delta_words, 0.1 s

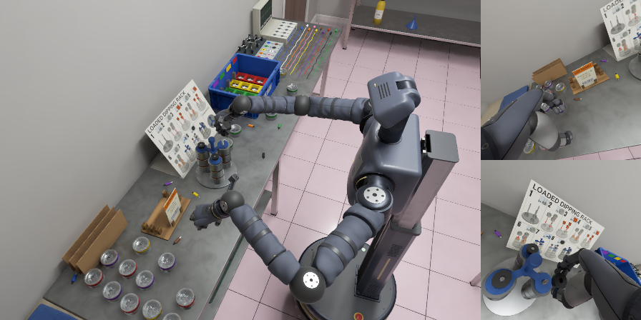R -115 1071 1149, 0 100 -3, -72 2 69, 24, tips 16 27 124, 25 65 125, 7 68 125, -10 43 56, -22 42 51. L -151 1054 672, 3 99 10, 98 0 -20, 42, tips 15 -18 124, 23 -75 125, 6 -76 125, -10 -40 66, -21 -39 59. Base. Camera 1305, -3 74 67, 100 4 0

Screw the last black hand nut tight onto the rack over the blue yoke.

R left 10 down 3 near 8 tipaway 2 cw 3 tipleft 1 close 15t504529489i497484494m499485494r500499500l500500500 L right 0 open 1t500500500i500500500m500500500r500500500l501500499 B500500500
